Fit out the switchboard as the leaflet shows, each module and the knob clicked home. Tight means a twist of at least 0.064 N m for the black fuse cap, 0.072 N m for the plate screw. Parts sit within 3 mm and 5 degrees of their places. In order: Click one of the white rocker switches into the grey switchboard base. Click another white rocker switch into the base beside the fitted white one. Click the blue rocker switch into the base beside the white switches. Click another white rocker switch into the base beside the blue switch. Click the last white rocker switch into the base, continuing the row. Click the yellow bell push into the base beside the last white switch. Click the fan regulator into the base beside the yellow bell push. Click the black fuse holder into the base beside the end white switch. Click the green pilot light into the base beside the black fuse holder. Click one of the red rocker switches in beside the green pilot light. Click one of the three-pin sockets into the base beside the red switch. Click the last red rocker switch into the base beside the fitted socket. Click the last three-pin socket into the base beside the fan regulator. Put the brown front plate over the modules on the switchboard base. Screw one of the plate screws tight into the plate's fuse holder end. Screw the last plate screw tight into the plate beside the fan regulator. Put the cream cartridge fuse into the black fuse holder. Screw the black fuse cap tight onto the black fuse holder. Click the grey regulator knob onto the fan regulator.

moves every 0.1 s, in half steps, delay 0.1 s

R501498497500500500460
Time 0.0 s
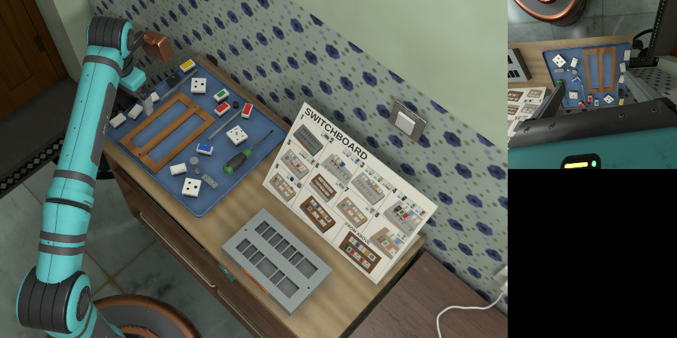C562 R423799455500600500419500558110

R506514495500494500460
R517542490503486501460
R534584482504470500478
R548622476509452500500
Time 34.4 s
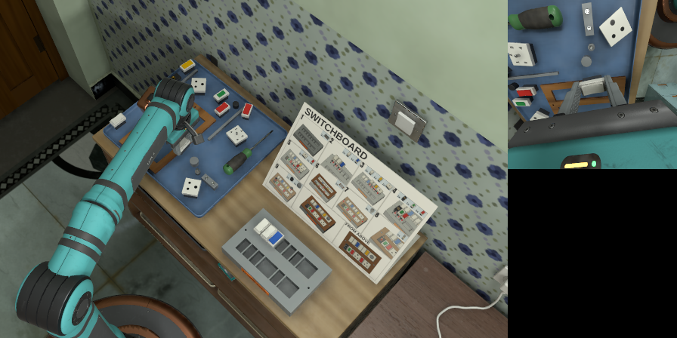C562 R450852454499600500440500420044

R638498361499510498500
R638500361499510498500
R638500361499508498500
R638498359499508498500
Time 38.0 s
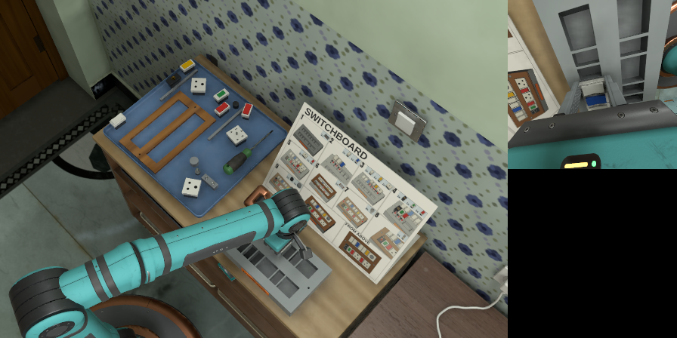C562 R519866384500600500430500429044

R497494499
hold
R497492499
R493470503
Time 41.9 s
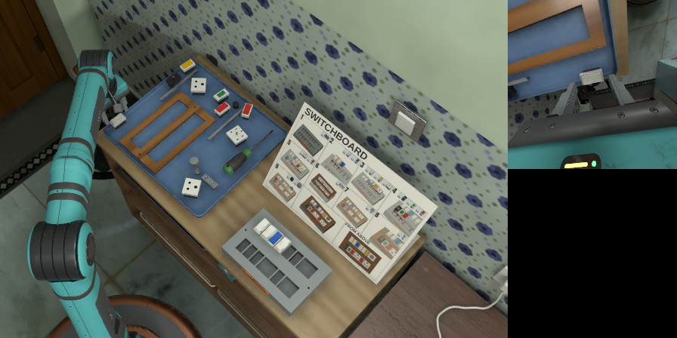C562 R397863487500600500428500430059

R503512497
R501526497500498500500
R501534497
R501534497
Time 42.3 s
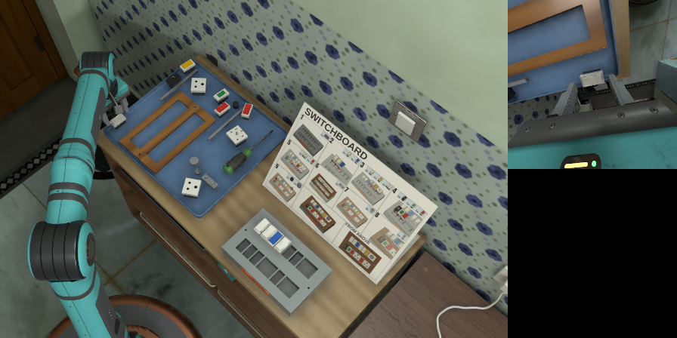C562 R397865487500600500428500430059

R500526496
R501518497
hold
R501502497500500500460
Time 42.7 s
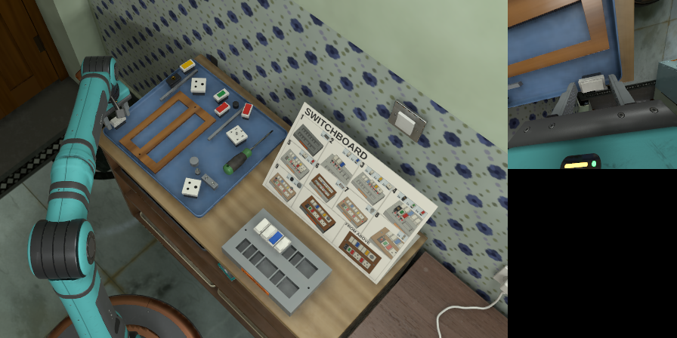C562 R397870487500600500429500430059

R501498497500500500460
R501498497500500500460
R501498497500500500490
R499492498500500500490
R501468497500500500490
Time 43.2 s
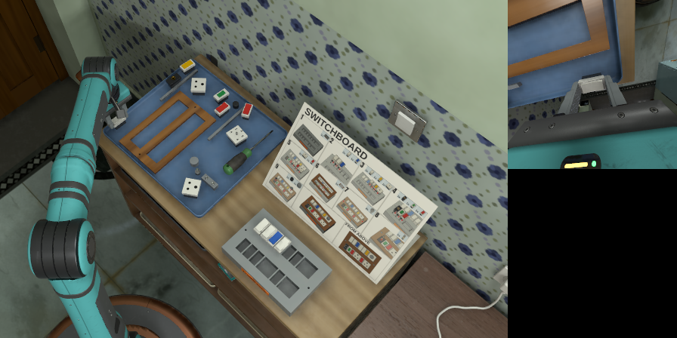C562 R397870487500600500429500430044

R504438494
R524408476
R552392454
R586410425
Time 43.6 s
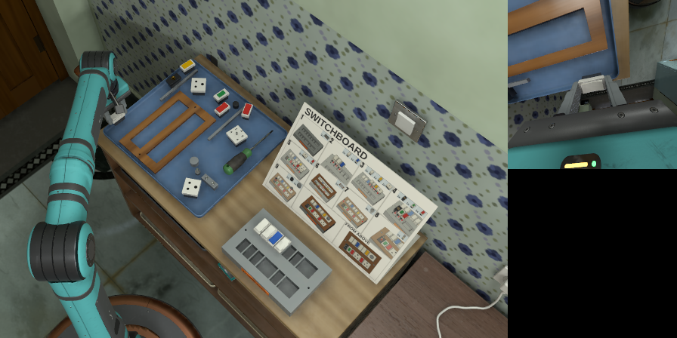C562 R399862485500600499429500430044

R616436402
R633468388
R641486380
R643494376
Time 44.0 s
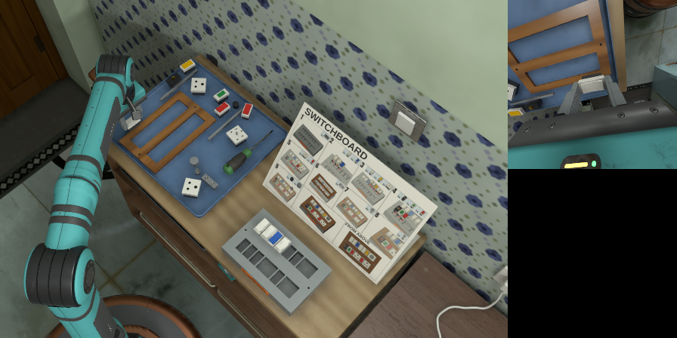C562 R412853474499600500429499430044

R645498376
R647498375
R647498375
R647500375
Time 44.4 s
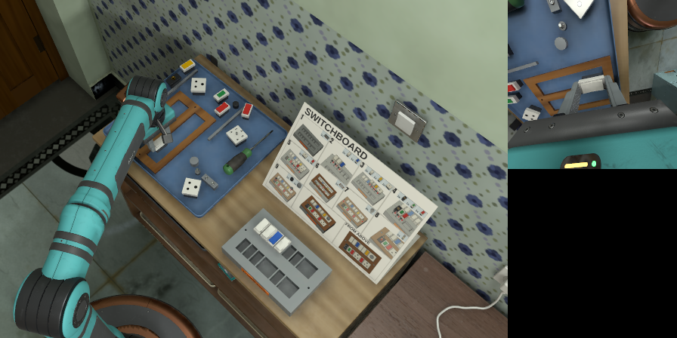C562 R436852454499600500429499430044

R647498375
R648500377
R647500375499498498500
R647500375
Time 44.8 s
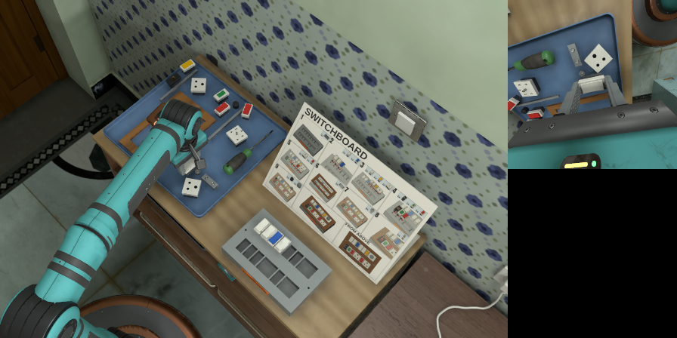C562 R458852435499600500429499430044

R647498375
R645498376
R646498377
R645498376
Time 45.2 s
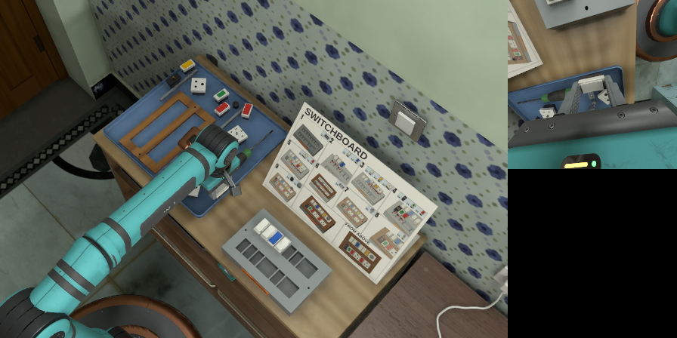C562 R479852417499600500429500429044

R648500377
R647500375
R646500377
R640504383
